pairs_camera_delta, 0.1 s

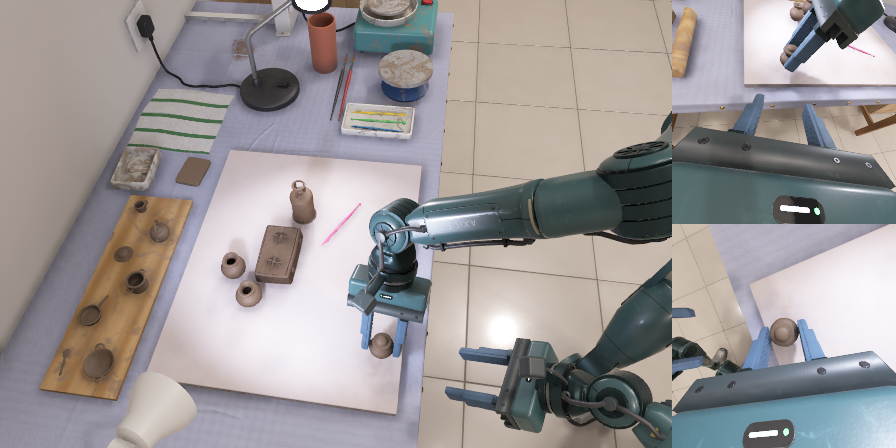R 70 182 858, -6 86 50, -95 -20 22, 38. L 182 215 811, -76 3 65, 42 -74 53, 54. Camera 854, -6 -59 -80

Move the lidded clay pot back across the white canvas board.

R: position x=-6 y=-33 z=-2 rotation rx=+0.0 ry=+0.2 rz=+0.2 grip=-2 | L: position x=+0 y=+0 z=+0
